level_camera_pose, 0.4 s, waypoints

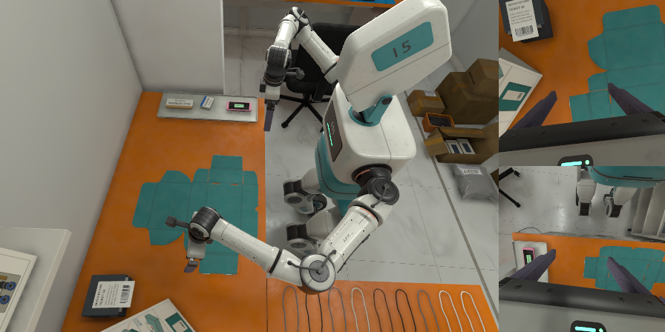R 116 786 744, 0 100 0, -10 0 -100, 128. L -145 930 261, -26 97 0, 2 0 100, 128. Base. Camera 1793, 5 84 54, 100 -5 0
R529696436500600500490500400128 L464732315474597500502500600128 B500500500

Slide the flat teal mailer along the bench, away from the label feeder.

R517705431499600497436497424080 L464735315474597500502500600088
